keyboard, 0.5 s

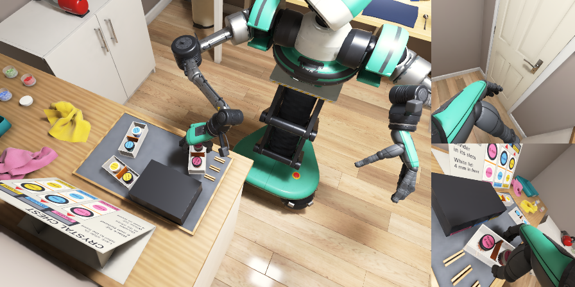R -63 895 528, -1 100 9, -100 -1 0, 53, tips 15 13 124, 23 81 125, 6 81 125, -10 43 56, -22 42 51. L 408 682 313, -63 65 -42, -66 -17 73, 96, tips 15 12 123, 21 -106 124, 4 -106 125, -13 -107 122, -28 -104 102. Base. Camera 976, 0 85 53, 100 0 0

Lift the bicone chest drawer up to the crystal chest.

R> d23 s3 i1 e21 x15 thumb -2 0 1 middle 0 0 1
